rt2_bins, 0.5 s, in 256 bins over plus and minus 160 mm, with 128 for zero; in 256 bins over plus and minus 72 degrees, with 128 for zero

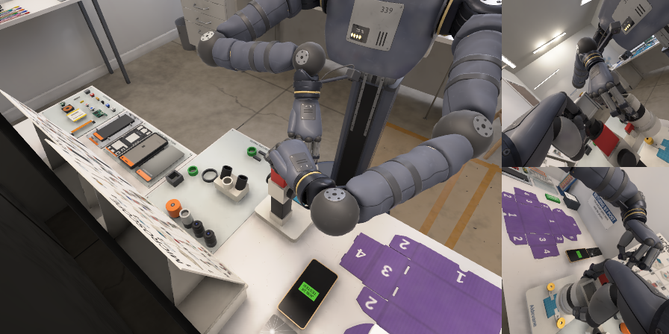R 458 16 204, 3 -2 -100, 84 54 1, 47, tips 14 13 124, 24 75 125, 6 76 125, -10 43 56, -22 42 51. L 560 9 258, -27 -53 -81, 50 64 -58, 0, tips 21 -44 80, 16 -52 126, 6 -44 74, -10 -40 66, -22 -39 60. Base. Camera 942 232 754, -50 -42 -75, -59 80 -5

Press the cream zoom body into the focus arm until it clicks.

0 128 128 138 128 128 128 169 127 122 131 128 131 128 128 130 128 128 128 128 128 128 128 126 126 136 128 128 128 255 128 128 128 129 132 126 128 128 128 128 128 128 128 128 128 128 128 128
